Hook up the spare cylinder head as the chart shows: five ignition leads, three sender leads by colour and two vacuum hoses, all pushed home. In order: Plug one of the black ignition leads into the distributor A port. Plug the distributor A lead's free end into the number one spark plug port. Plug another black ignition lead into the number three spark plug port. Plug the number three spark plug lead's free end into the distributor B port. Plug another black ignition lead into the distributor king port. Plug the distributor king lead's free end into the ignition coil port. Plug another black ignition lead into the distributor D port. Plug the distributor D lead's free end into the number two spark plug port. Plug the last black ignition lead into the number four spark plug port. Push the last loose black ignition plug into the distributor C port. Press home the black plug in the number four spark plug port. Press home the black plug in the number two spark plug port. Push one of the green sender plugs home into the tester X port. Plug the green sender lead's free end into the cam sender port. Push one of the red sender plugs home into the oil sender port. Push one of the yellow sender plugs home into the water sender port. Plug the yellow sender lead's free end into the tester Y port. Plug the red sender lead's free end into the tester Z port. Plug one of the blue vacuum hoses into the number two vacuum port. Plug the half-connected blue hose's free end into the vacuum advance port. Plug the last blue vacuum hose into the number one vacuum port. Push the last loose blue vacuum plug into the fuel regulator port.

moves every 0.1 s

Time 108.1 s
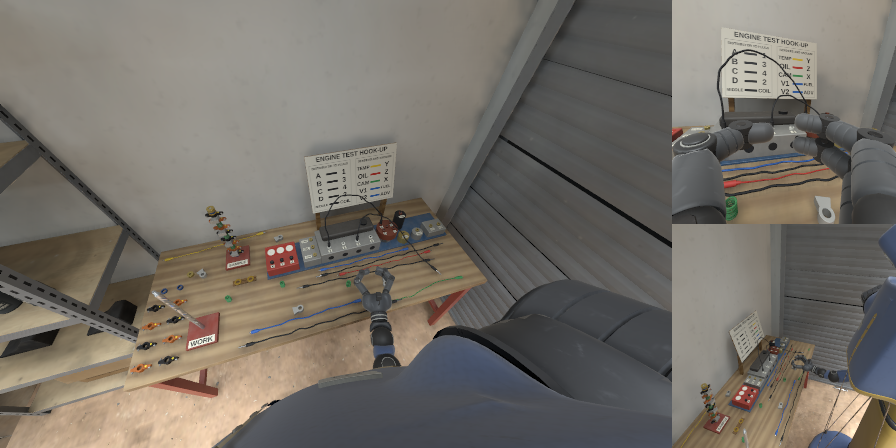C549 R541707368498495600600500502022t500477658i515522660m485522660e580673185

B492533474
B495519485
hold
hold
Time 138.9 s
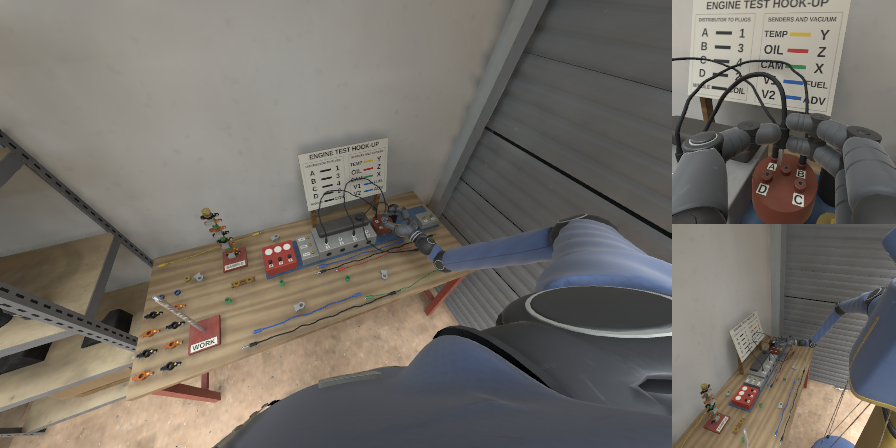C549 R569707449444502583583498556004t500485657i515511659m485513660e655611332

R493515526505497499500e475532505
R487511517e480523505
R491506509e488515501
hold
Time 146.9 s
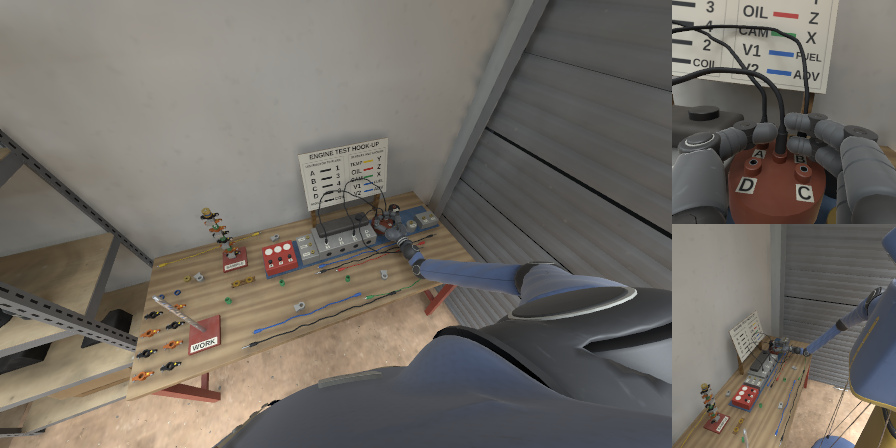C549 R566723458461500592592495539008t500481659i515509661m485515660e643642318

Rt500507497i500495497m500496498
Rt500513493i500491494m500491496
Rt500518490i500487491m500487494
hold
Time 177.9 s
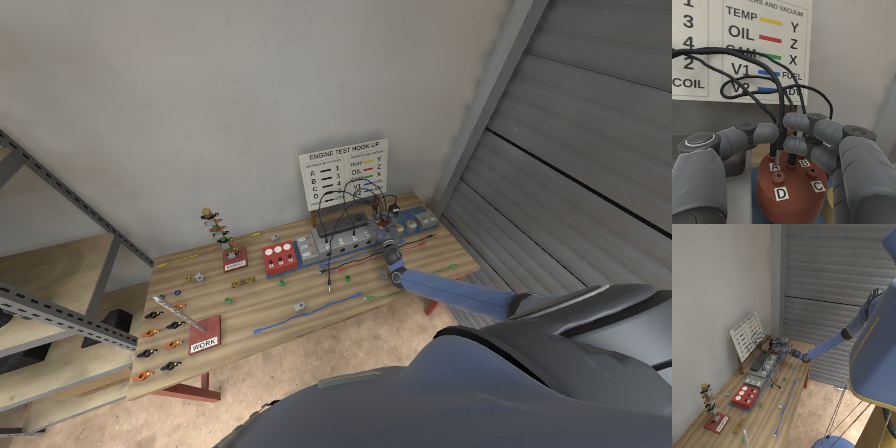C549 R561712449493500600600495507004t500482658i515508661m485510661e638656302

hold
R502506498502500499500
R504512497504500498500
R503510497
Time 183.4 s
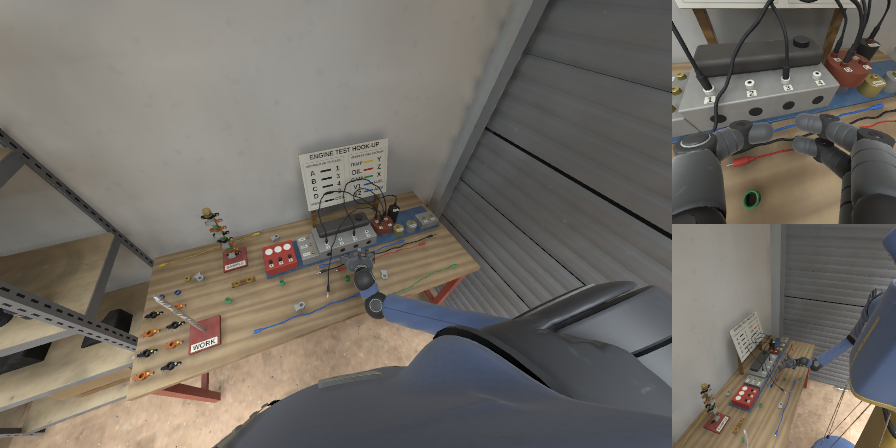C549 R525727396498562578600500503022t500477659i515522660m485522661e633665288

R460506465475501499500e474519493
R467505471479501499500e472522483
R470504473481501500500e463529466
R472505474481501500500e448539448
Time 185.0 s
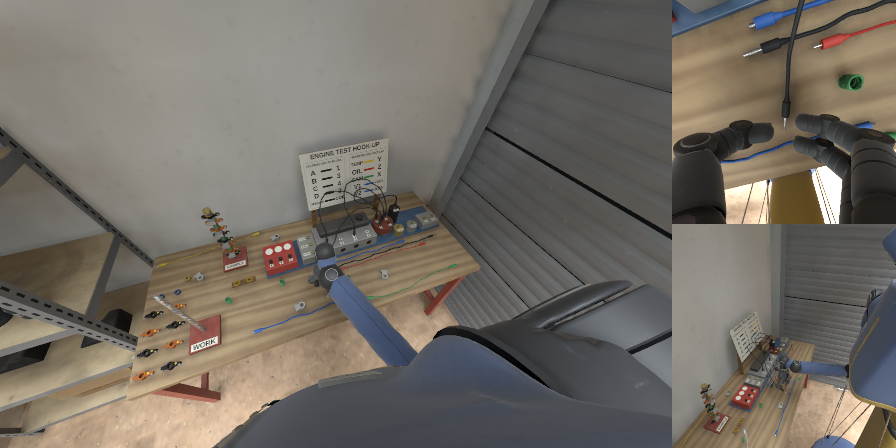C549 R493739365500600500600500499022t500477659i515522660m485522661e569693263

hold
hold
R499499501
hold
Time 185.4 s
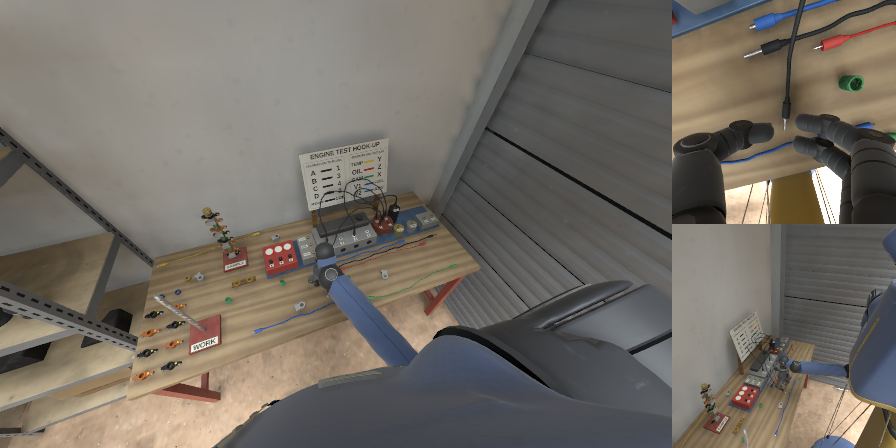C549 R493739366500600500600500499022t500477659i515522660m485522661e569693264

hold
hold
R501508502504500500500
R502518505508500500500
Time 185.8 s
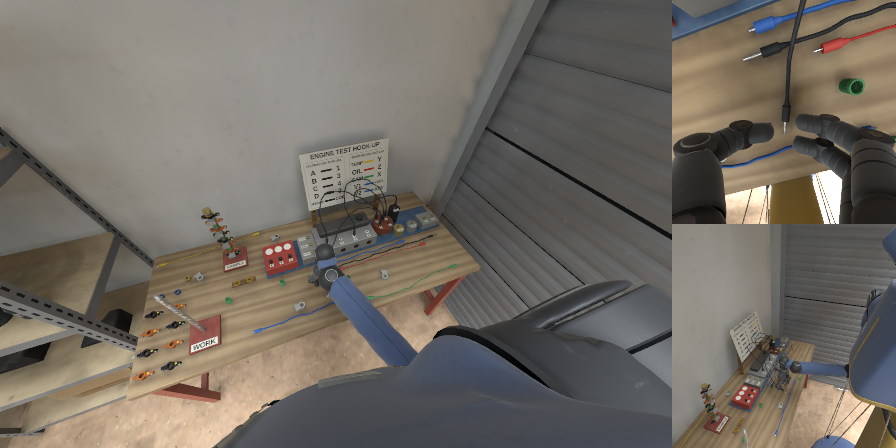C549 R494742367500600504600500499022t500477659i515522660m485522661e569693263

R502525506510500500500
R502527506510500500500
R501524505507500500500
R500518503
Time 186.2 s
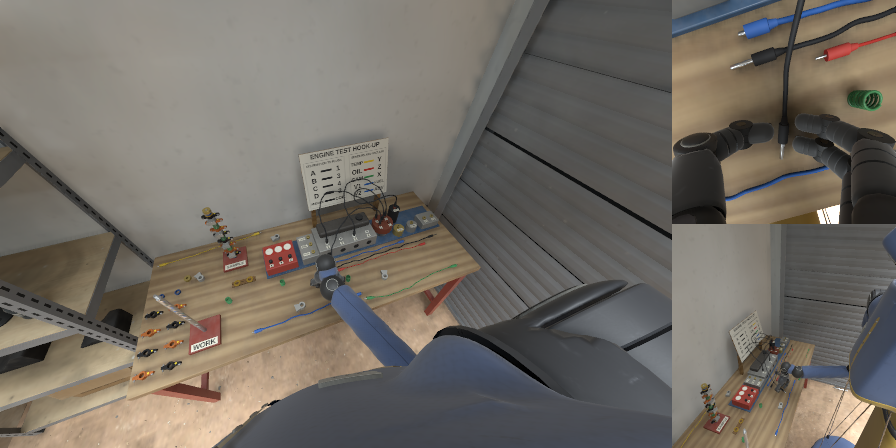C549 R494751369501599513600499499022t500477659i515522660m485522661e572693260

R500512501
R500507500
hold
hold
Rt500506500i500496500m500497501
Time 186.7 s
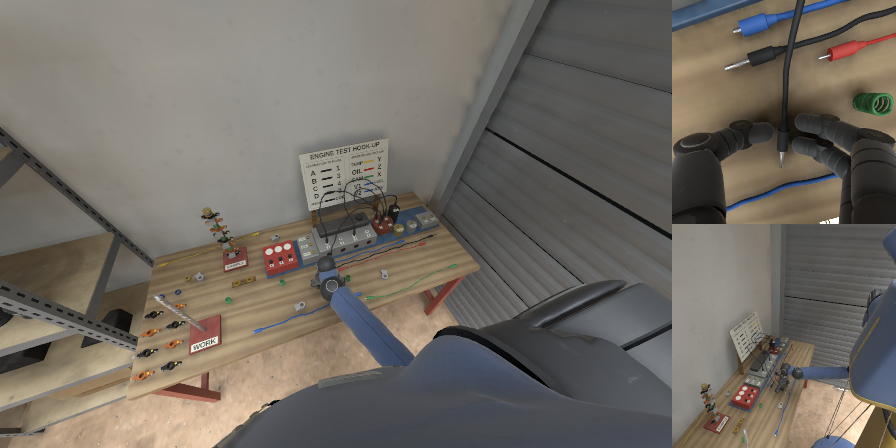C549 R494755370501599514600500499022t500477659i515522660m485521659e570693258

R499499499t500507500i500495500m500496501
Ri500495500m500496501
R499499499501499500500t500504500i500495500m500496501
R499500499501500500500t500503500i500495500m500495501
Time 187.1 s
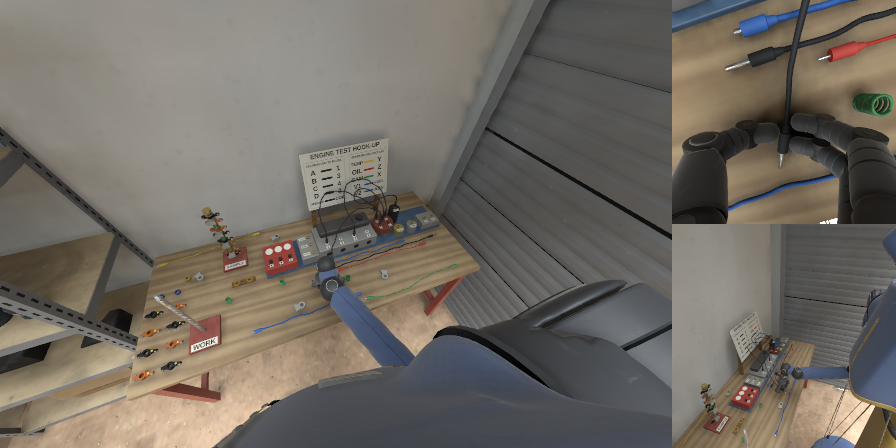C549 R494755370500599515600500499011t500483659i515517660m485517660e570693258

Ri500495500m500499501
Rt500498499i500495500m500501500
Rt500500499i500499499m500499500
Rt500506496i500495497m500495498
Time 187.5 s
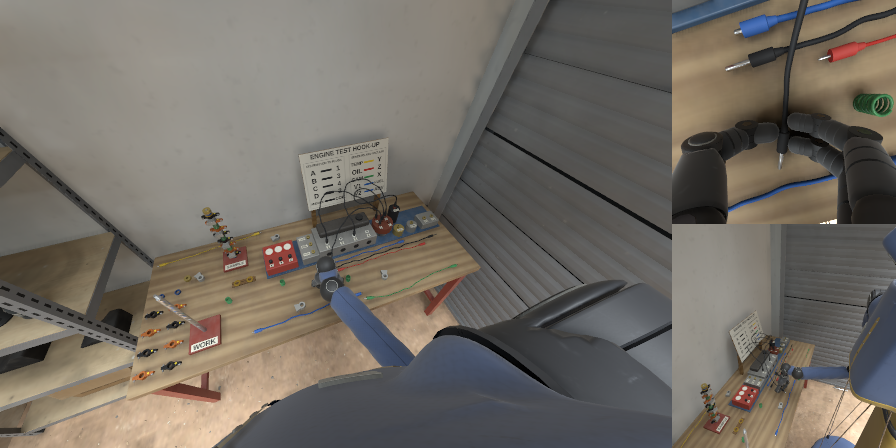C549 R494755370501599515600500499010t500482659i515513661m485516659e571693258

R500498498500500500500t500513492i500491494m500490496
R500493498t500517490i500487493m500487494
R500485498i500488493
R500472499501500500500
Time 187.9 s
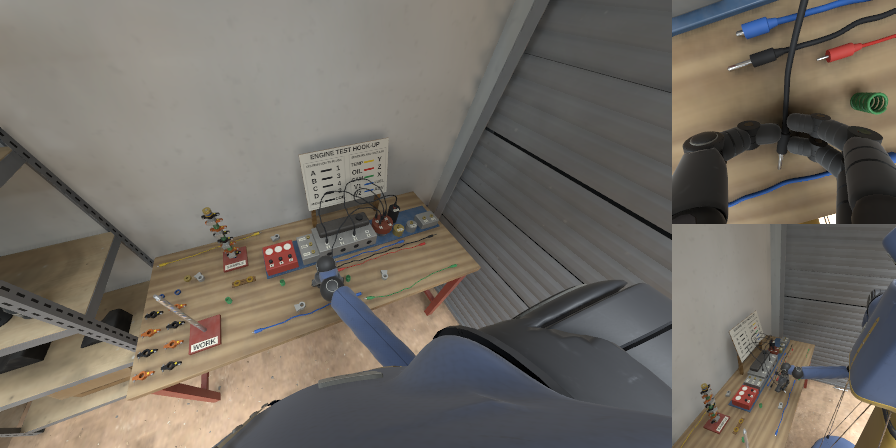C549 R494752370500599515600500499005t500486658i515512659m485514659e572693259

R502461501503500500500
R507456505509499500500i500488493m500487494
R514457509515498501500
R516463509517498501500
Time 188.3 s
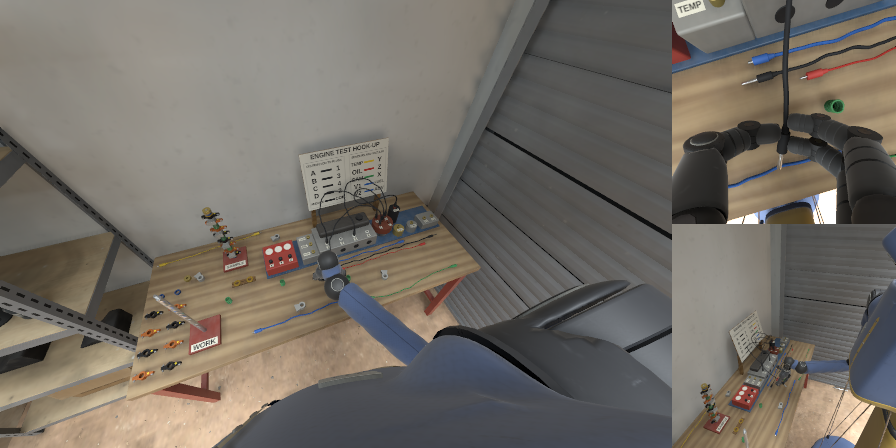C549 R498736372500596527600500500005t500486658i515512659m485514659e589689267

R514471508516498501500
R512476508515498501500
R511477507515498501500
R510476507515498501500e549467543
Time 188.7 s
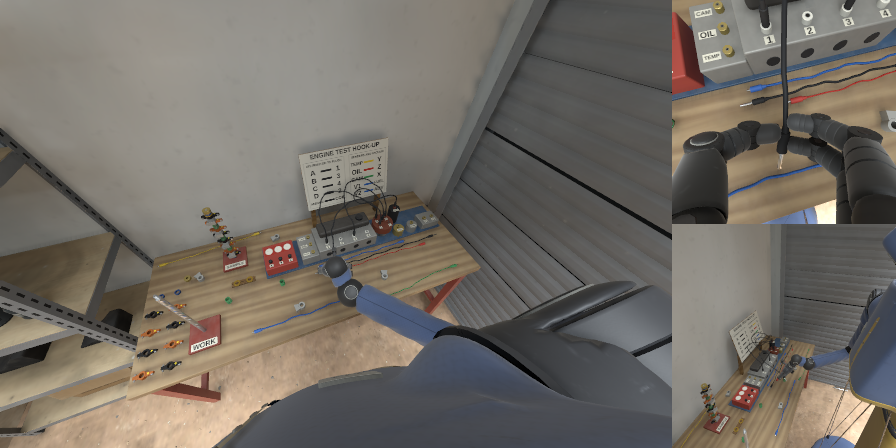C549 R503725376498588548600501503005t500486658i515512659m485514659e614677284

R511477508515497502500e538466545
R509478505514498502500e526469544
R512477506515498501500e518473539
R516471509519498501500e512485515
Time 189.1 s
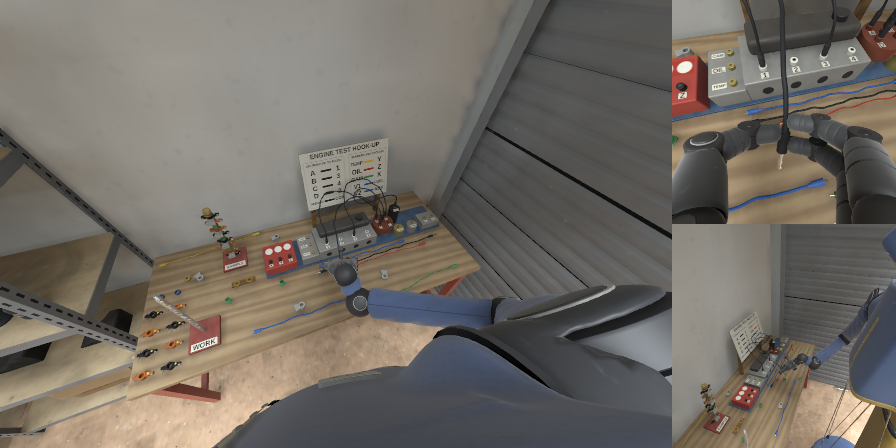C549 R508716380494575565600502507005t500486658i515512659m485514659e627663304

R521465511524498501500e515497483
R525460513528498500500e522503461
R525461516530497500500e525500458
R516475526528495501500e524493473
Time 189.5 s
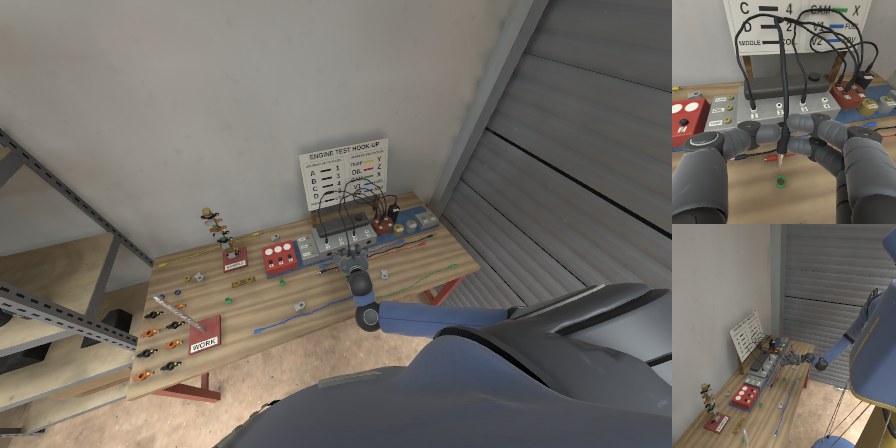C549 R518700387490547588599501511005t500486658i515512659m485514659e635662294

R503492536525492503500
R491511546524489504500
R483522552523487505500
R481528549519488504500e483504522
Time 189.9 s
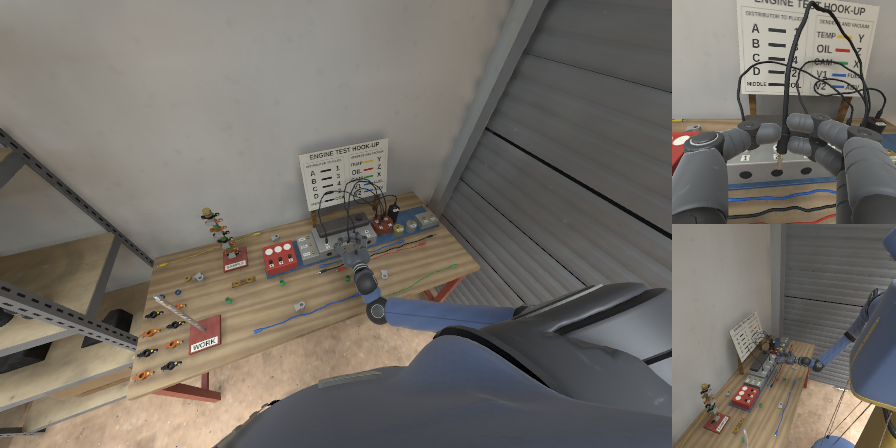C549 R515701406476515596597500524005t500486658i515512659m485514659e637660296

R482529545515490503500e476508522
R485526538509494500500e475509519
R489521531504497498500e478508515
R491515521501499498500e484505510
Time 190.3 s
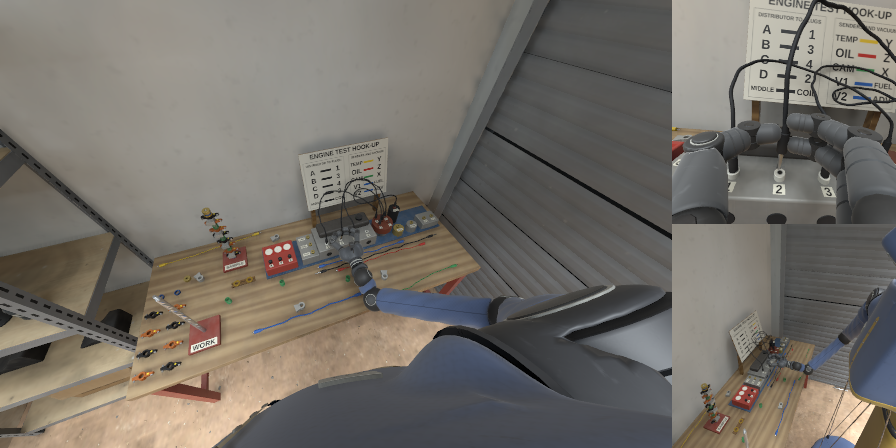C549 R509712422467499594594496533005t500486658i515512659m485514659e627663303

R495509513500500498500
R497504505
hold
R499499500
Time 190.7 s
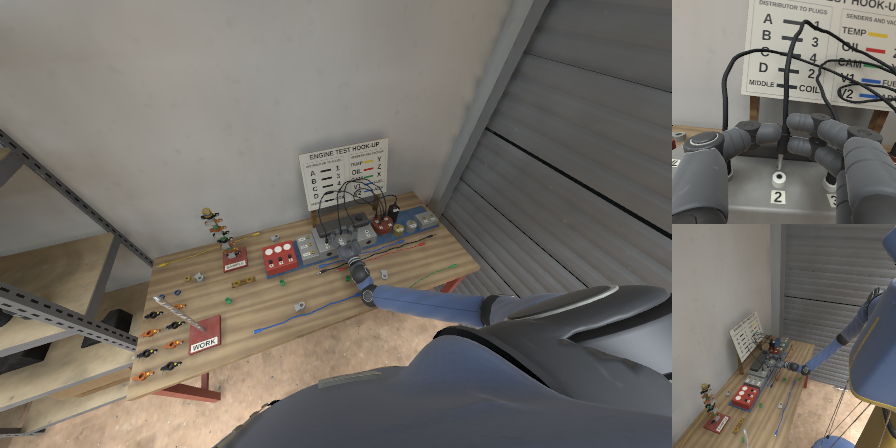C549 R508715426467500594594495533005t500486658i515512659m485514659e624665305

hold
R499499499
R500502497501500499500
R501505495503500498500
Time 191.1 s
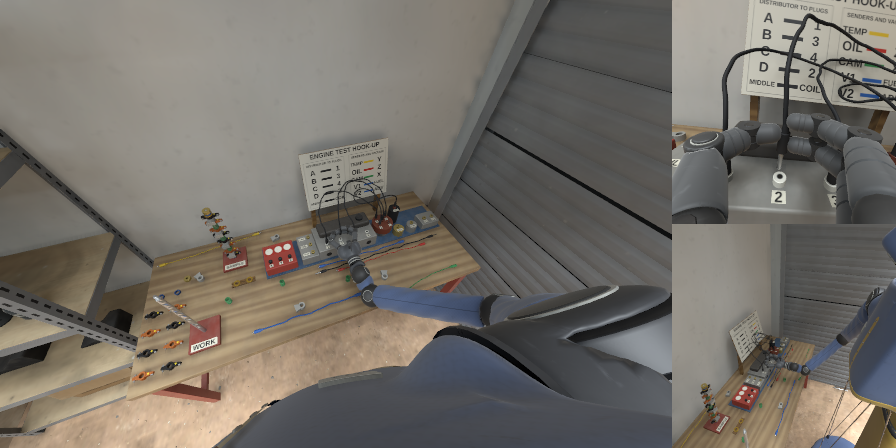C549 R508715426467500594594494533005t500486658i515512659m485514659e623665305

R501505496
R500503499
R499502501
R498504501
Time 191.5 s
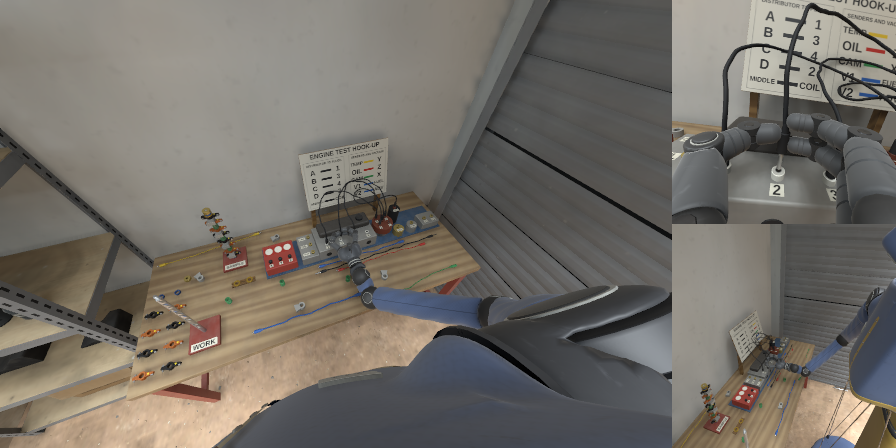C549 R508717426467498594594492533005t500486658i515512659m485514659e622666304

R498506500
R499507499
hold
R500501498
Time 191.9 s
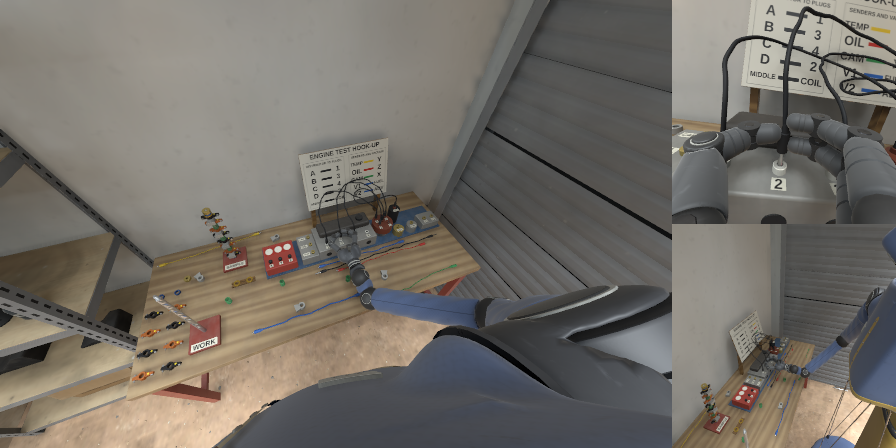C549 R508720426467498594594492533005t500486658i515512659m485514660e620667304

hold
hold
hold
hold
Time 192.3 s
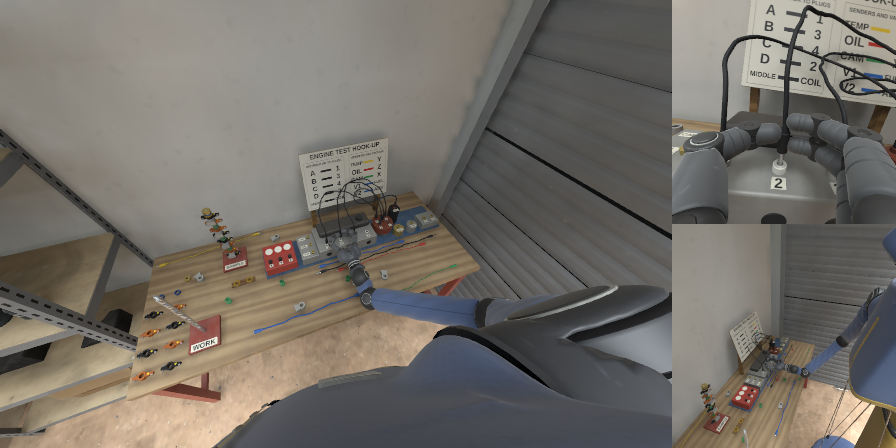C549 R508720426467498594594492533005t500486658i515512659m485514660e620667304

hold
R500498497
hold
hold
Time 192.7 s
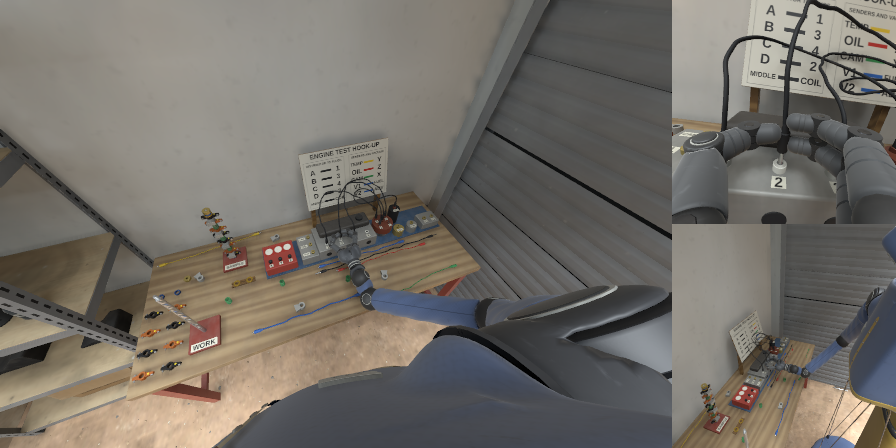C549 R508720426467498594594492533005t500486658i515512659m485514660e621667303

hold
R499502499
R499506499
R499509498
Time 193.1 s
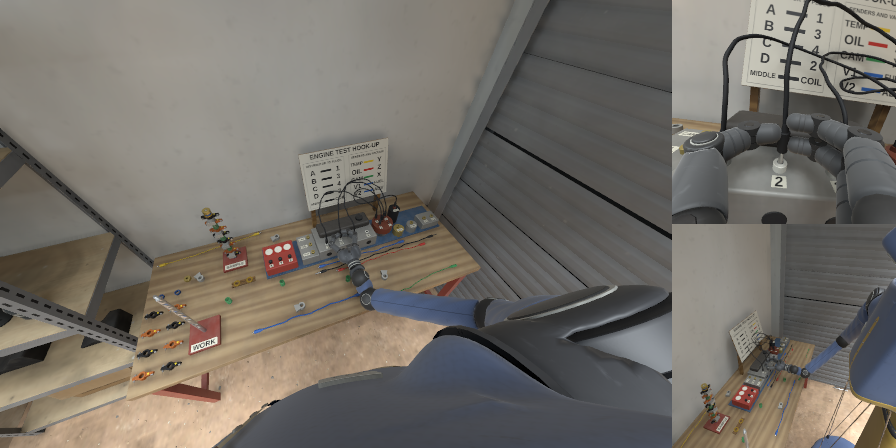C549 R508721426467498594594492532005t500486658i515512659m485514660e620668303

R500513497e495503501
R500514497
R500511497
R500510496
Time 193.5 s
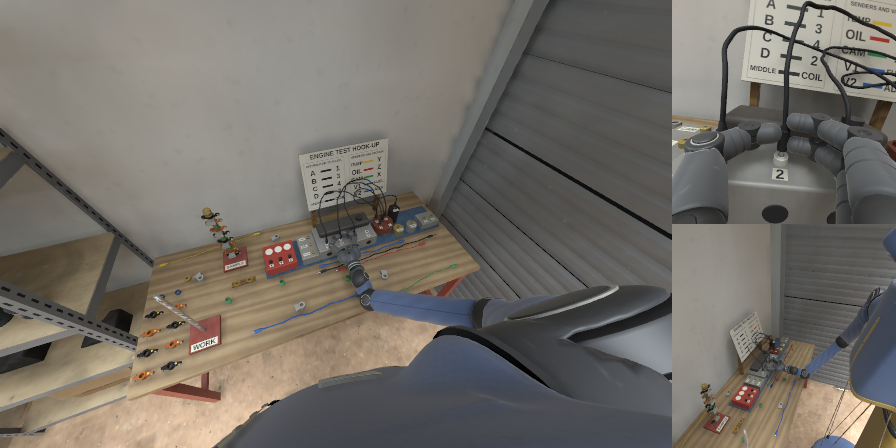C549 R508724427467498594594492532005t500486658i515512660m485514660e618668304

R500510496
R500507496
hold
R500501497
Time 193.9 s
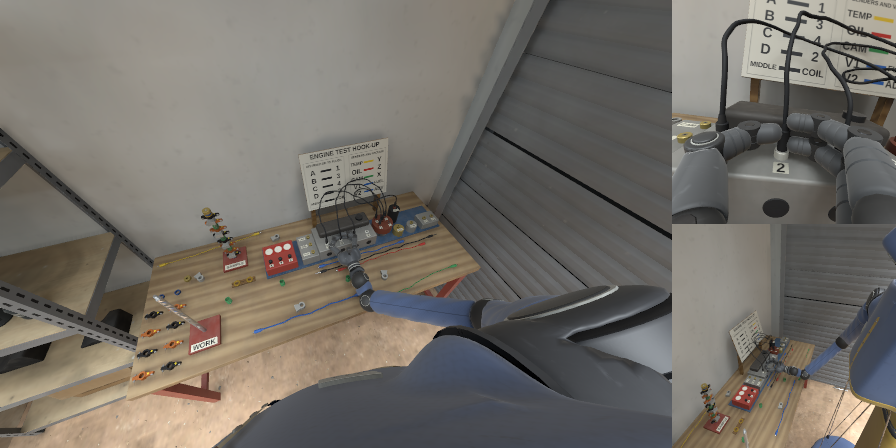C549 R508726426467498594594492533005t500486658i515512660m485514660e618669304

R500498497
R500497497
hold
R499498497501500500500
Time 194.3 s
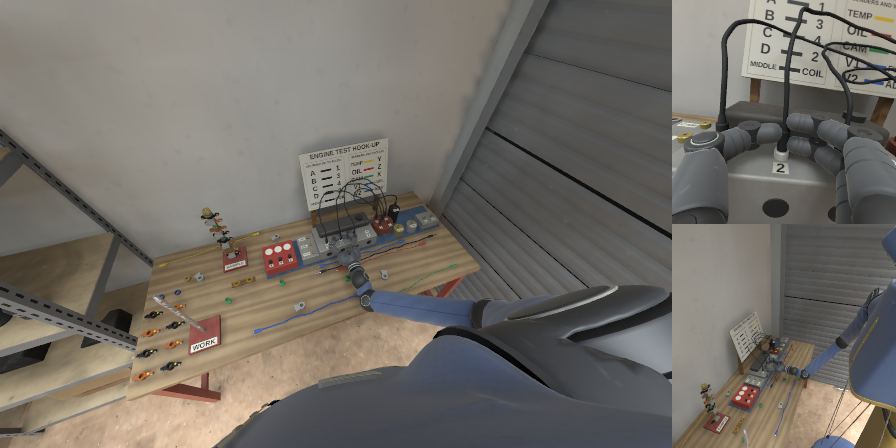C549 R508726426467498594594492533004t500486658i515512660m485514660e618669303

hold
hold
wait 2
Rt500513492i500488494m500488494
R500498497t500505496i500496497m500495497
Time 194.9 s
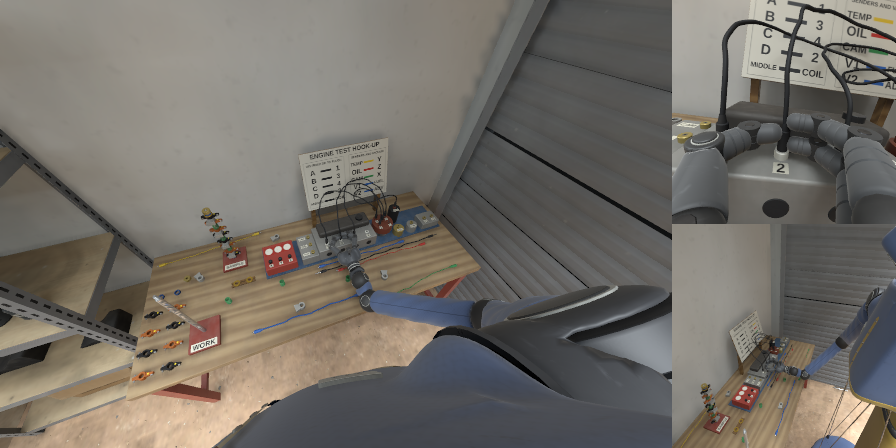C549 R508726426467498594594492533004t500486658i515512660m485514660e617669303

Rt500495499i500505499m500504499
Rt500491501i500509500m500507500
Rt500490501i500510501m500508500
Rt500494501i500507501
